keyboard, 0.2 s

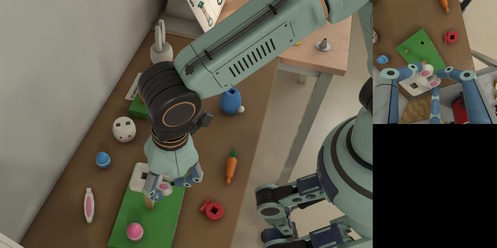R -30 649 362, -2 100 1, 29 2 -96, 42, tips 0 -37 147, 11 6 139, -32 20 147. Base. Camera 807, 0 79 61, 100 0 0

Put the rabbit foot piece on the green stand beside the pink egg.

> f2 s1 l1 x15
